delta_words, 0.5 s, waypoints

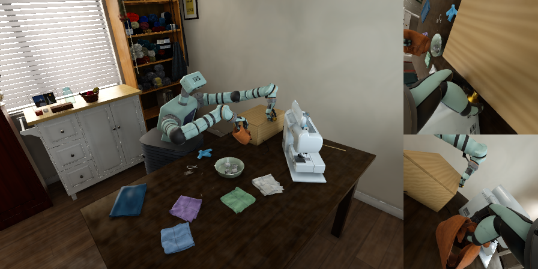R 196 629 1209, 20 98 8, 90 -21 37, 6, tips 10 31 103, 17 49 104, 4 51 105. L 456 682 1453, 50 87 3, 69 -42 59, 22, tips 13 -15 104, 12 -64 105, 5 -37 62. Base. Camera 845, -4 47 88, 100 8 0

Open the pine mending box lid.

R right 0 tipaway 0 close 6t504513495i500493498m500494498 L right 1 down 2 away 1 tipaway 0 close 9t500495500i501508500m500500500 B500500500
